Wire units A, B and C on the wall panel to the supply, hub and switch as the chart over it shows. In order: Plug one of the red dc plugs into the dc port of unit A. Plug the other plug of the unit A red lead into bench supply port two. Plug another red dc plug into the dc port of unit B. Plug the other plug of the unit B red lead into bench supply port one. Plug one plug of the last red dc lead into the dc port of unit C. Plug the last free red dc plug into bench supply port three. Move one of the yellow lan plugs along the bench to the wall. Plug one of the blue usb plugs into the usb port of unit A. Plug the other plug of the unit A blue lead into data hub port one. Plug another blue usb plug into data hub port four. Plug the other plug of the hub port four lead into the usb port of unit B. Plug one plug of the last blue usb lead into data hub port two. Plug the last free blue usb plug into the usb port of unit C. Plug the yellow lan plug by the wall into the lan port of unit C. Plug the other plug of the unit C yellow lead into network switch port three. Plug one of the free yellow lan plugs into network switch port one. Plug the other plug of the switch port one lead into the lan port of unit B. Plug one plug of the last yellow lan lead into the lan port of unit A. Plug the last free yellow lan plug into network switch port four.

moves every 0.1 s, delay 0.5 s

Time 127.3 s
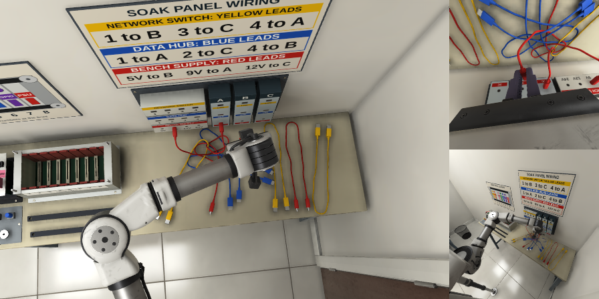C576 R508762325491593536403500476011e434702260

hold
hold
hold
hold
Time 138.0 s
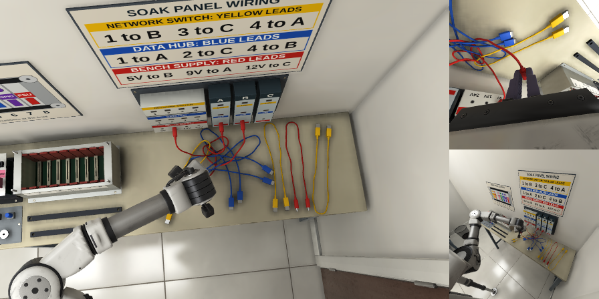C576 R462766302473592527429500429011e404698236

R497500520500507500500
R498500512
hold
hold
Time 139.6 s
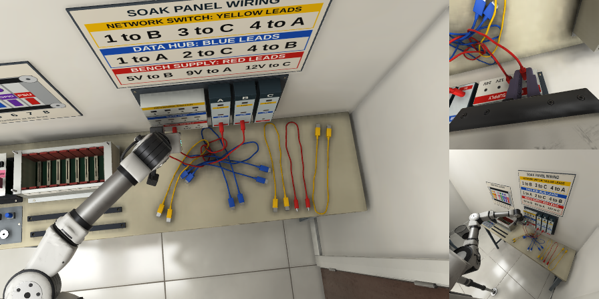C576 R453763328496592539400499492011e399706234

R499501511503500500500
R499501510
hold
hold
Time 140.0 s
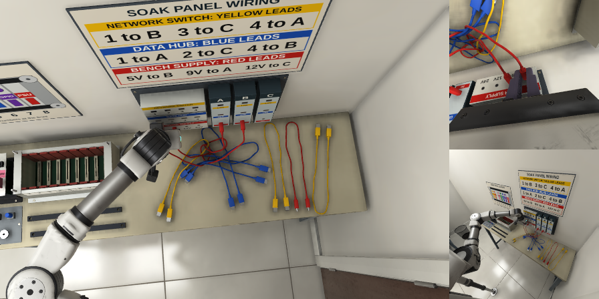C576 R452763330496592539400499492011e400707235

R499500509503501500500
R499501511
hold
R499501510
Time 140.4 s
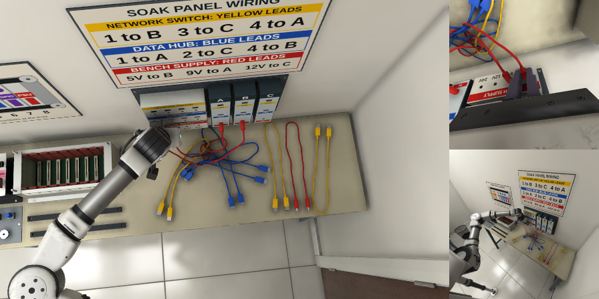C576 R452763332496592539400499492011e401707236

R500500506502500500500
R500500501501500500500
R500500500
R501500499500501500500
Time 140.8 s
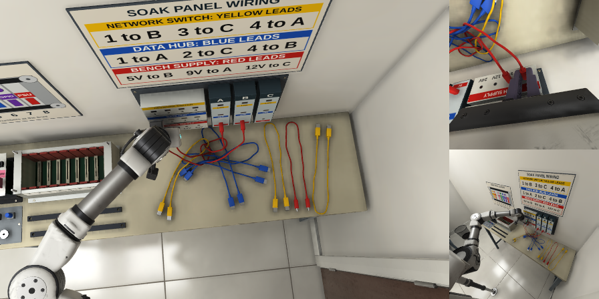C576 R452763332496592539400499492011e401707236

R501500499
hold
hold
hold
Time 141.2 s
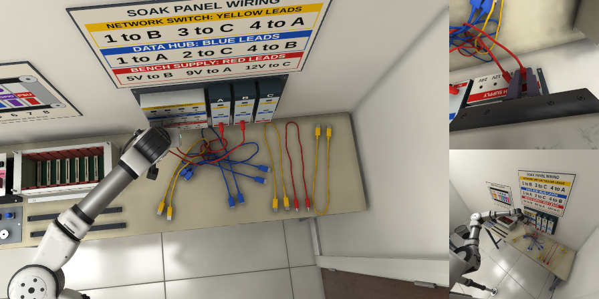C576 R452763332495592539400499492011e401707236

R501500499500500500510
R501500498499500500509
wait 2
R499500500
hold
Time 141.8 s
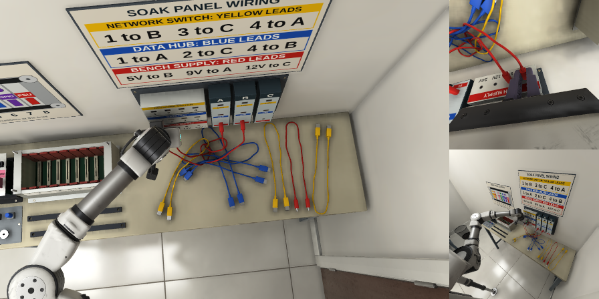C576 R452763332496592540400499492011e400707236

hold
hold
hold
hold
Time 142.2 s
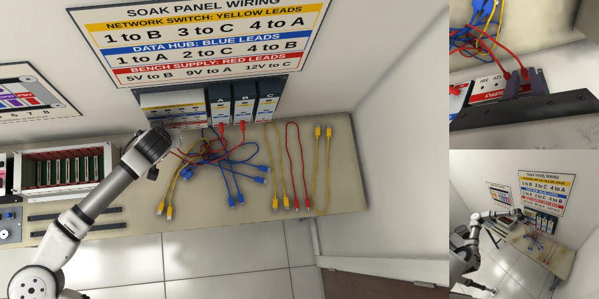C576 R453763331495592539400498492020e401707236

R501496498
R501491494
R502484488501501500500
R503480482503501500519e491493485
R507483472506504500500
R511492464509507500500
R516507458513511500500
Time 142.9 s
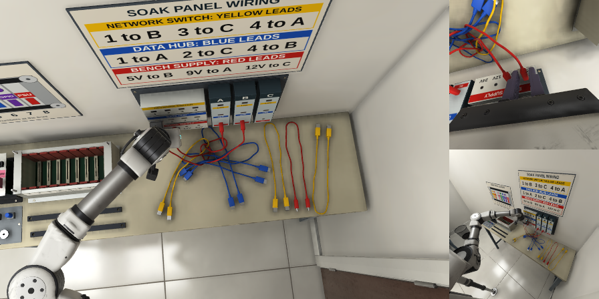C576 R452762331496592539400499492020e400706235

R519522456516513499500
R518538462517513498500
R516546472515512497500e481547472
R514547484511510497500
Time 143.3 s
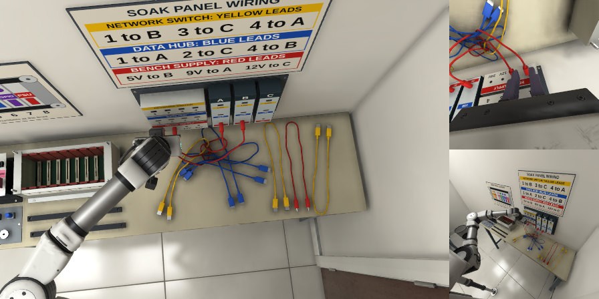C576 R454755323497590543400499495020e397703229

R510542494508507498500
R505530500
R502518502
R501507502500500500500
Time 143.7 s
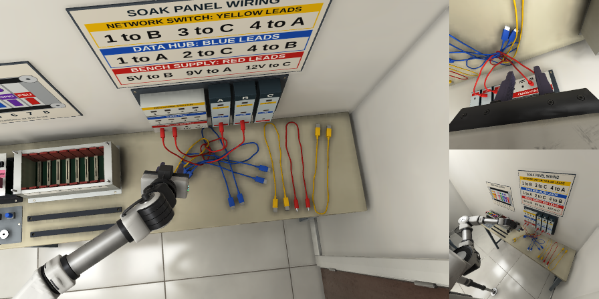C576 R461763306506579561401499511039e387710213

hold
hold
R499500500
hold
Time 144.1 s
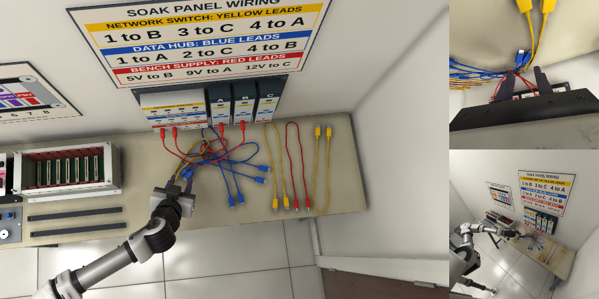C576 R465780302515570569402500521039e383727208

hold
R499500500
hold
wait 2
R501504502502499511500
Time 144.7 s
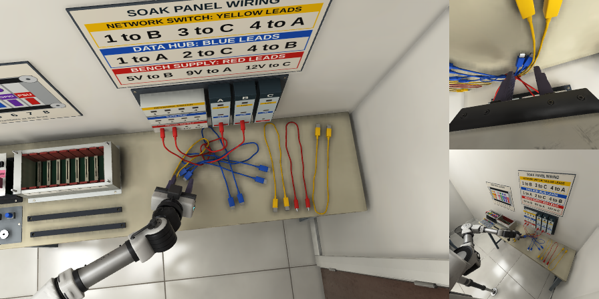C576 R465782303516570569402500521039e383729209

R503507503504498521500
R505511505504498522500
R504514505503499517500
R502514505502499509500
R501512504
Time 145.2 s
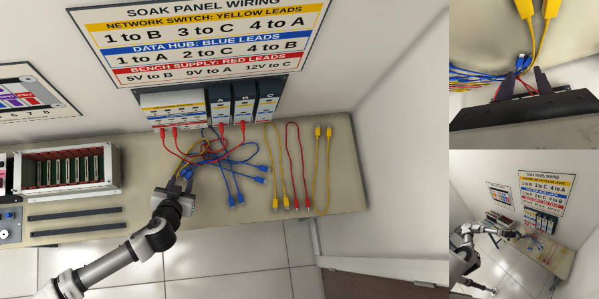C576 R465782303515570569402500521039e383729209

R500507503500500501500
hold
R500500500
hold
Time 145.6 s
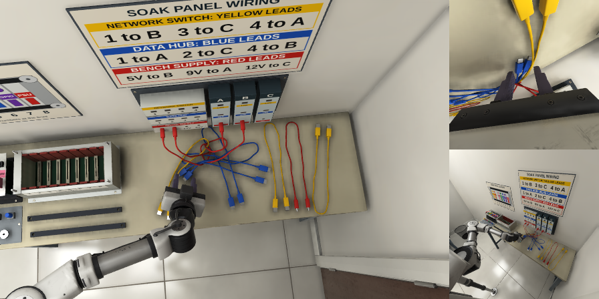C576 R466786304495568573406473519039e389726223

hold
hold
R501500500
hold
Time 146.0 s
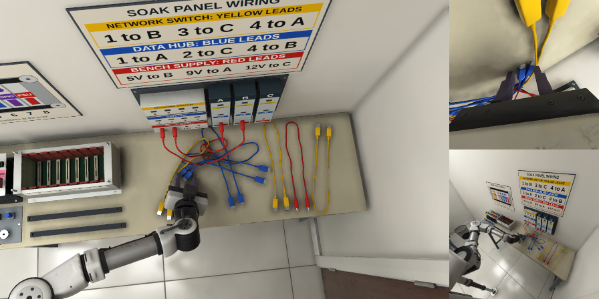C576 R466790306493567574406470518039e391728226

hold
hold
R500500500500500500461
hold
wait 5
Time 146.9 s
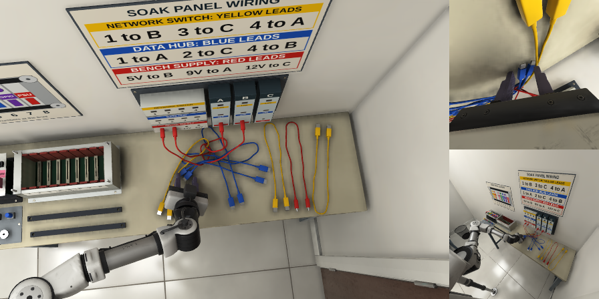C576 R467790306493567574406470518039e391728226

hold
hold
hold
R500500500500500500538
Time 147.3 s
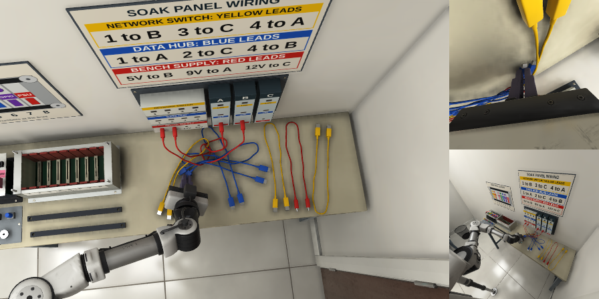C576 R467790306493567573406470518000e391728226

hold
hold
hold
hold
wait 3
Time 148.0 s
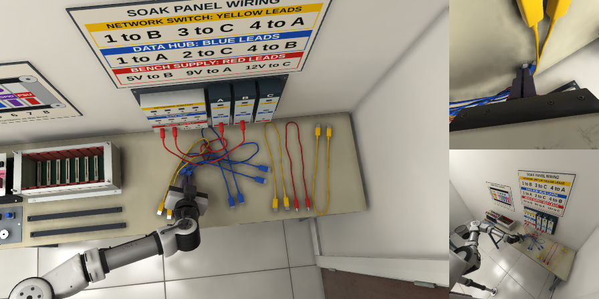C576 R467790306493567574406470518009e391728226

hold
hold
R504498495499500493520e495508490
R508497491498500486500
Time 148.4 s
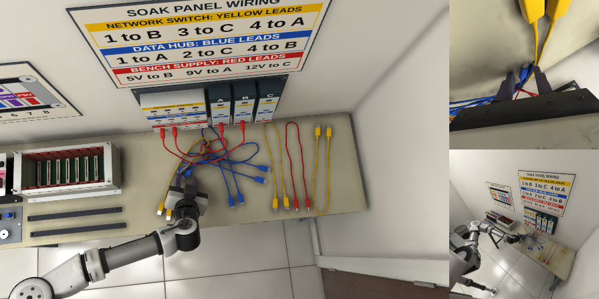C576 R467790306493567573406470518038e391728226

R510496487497501481500
R511497487496501481500
R507503490497501486500
R501509496499502492500
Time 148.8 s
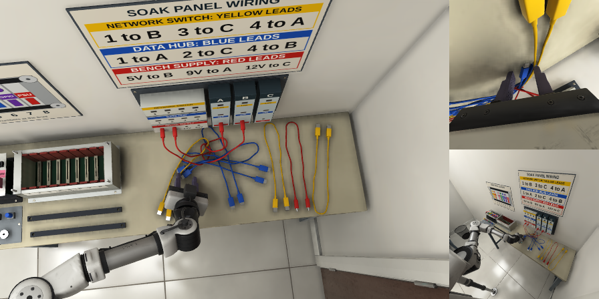C576 R467790305493568573406470518038e391728226

R494510501500506497500
R488507503500509499500
R484503503499513500500
R483501504499516501500
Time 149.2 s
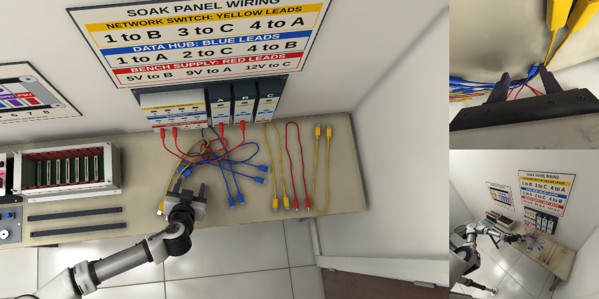C576 R471788300511571570402496520058e386733216

R484501506500519501500
R487501508500521500500
R490501508500518500500
R495501508500514500500
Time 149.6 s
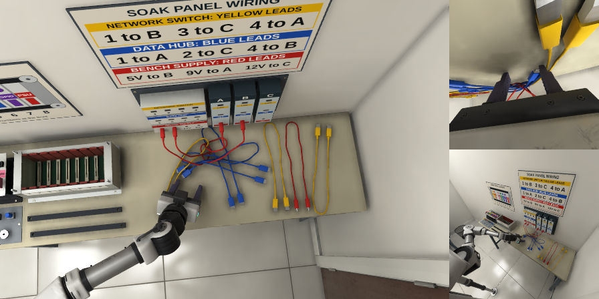C576 R468792300521570568404501529058e384733210

R501503505499511500500
R501502506499510500500
R501501506500506500500
R501500507
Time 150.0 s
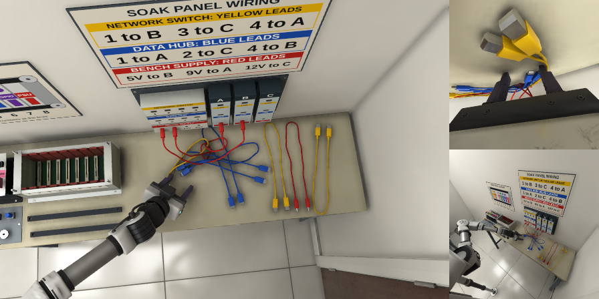C576 R462792303538571560416500554058e383715206

hold
hold
hold
hold
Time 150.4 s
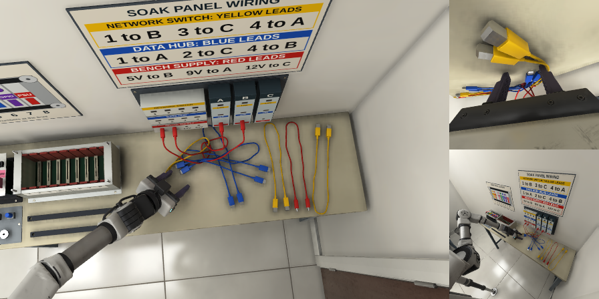C576 R461791305547571553425500566058e396689218

hold
R497500505e505497504
R495500511
R498500514
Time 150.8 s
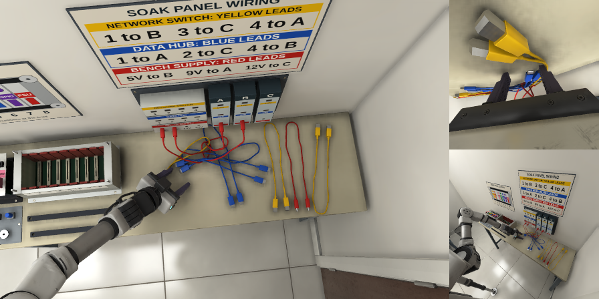C576 R461792306547570553425500566058e401684222

R502500515e506501510
R507501512e499508507
R509500509e497509505
R511501503e494510501
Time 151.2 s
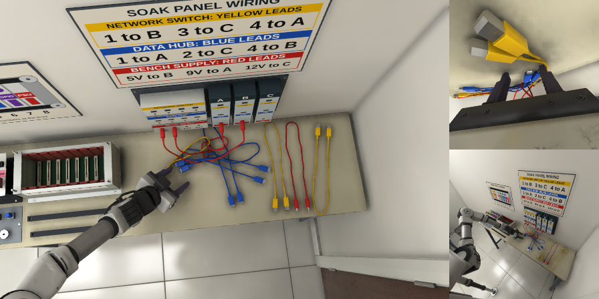C576 R460792307547571553425500566058e402684222

R510500497e490511496
R505500495e492507495
Re497503498
hold
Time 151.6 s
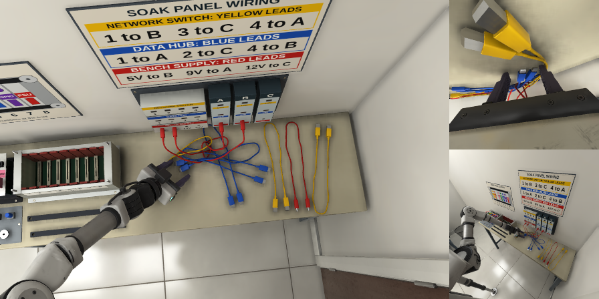C576 R462791312547571553425501566058e405684226

hold
hold
R500500500500500500497
hold
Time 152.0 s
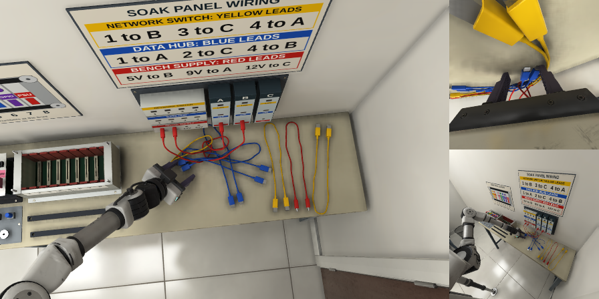C576 R465792312547571553425500566058e402687226

hold
R501500500500500500497
hold
R500501500500500500497
hold
